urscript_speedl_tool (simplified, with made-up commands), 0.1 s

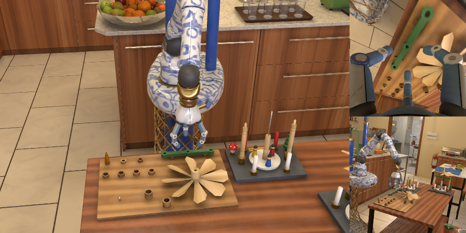R 44 814 1131, 0 100 0, 12 0 -99, 69, tips 0 -43 147, 37 22 147, -37 21 147. Base. Camera 901, 0 53 84, 100 0 0

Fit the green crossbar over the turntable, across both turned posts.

speedl(in_tool([0.008, 0.000, 0.054, 0.00, 0.00, 0.00]), a=5)
rq_move(142)
set_thumb([0.000, 0.060, -0.001])
set_index([-0.051, -0.032, 0.000])
set_middle([0.052, -0.030, 0.000])
set_base([0.000, 0.000, 0.00])
